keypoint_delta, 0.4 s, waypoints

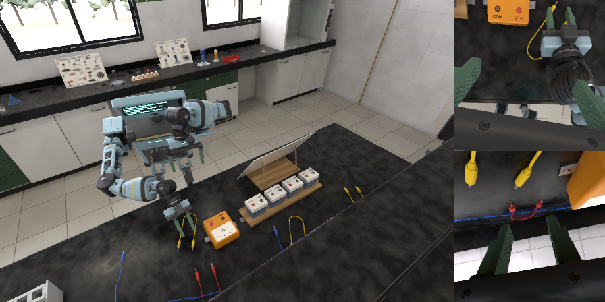R -192 873 539, 47 58 -67, 82 -1 57, 41. L -179 629 691, 9 96 -25, -93 -1 -37, 110. Base. Camera 956, -2 63 78, 100 3 0

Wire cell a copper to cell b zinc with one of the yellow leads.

R514568487491500497494499492 L500500500 B500500500
